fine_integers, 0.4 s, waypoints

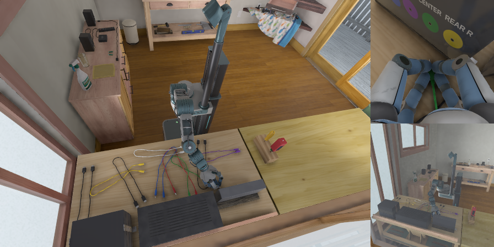R 17 753 24, -47 52 -72, 86 9 -49, 13, tips 0 -14 156, 12 0 155, 0 18 157, -19 0 157. Base. Camera 337 971 1083, -18 -55 -82, -97 22 7
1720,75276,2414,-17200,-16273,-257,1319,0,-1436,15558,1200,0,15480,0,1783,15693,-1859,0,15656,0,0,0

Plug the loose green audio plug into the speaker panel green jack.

1736,75302,5113,-17222,-16278,-256,12,0,-1458,15531,1169,0,15472,0,1165,15424,-1359,0,15467,-17,0,-3
